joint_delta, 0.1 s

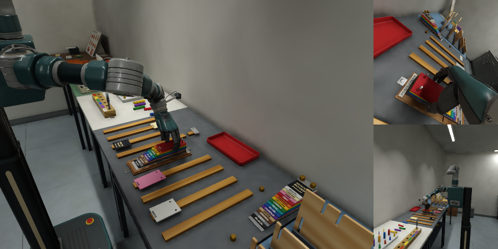R joints 92 48 -119 101 -116 95 -31, 502 -297 65, 0 -2 -100, -1 -100 2, 60, tips 15 8 125, 24 83 126, 6 83 125, -10 40 64, -21 39 58. Torso joints 762. Base. Camera 119 -1028 598, 47 75 -47, 85 -53 0

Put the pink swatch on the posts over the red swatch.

R500500500500500500500502t500499500i500502500m500502500r500500502l500500502 B500500500
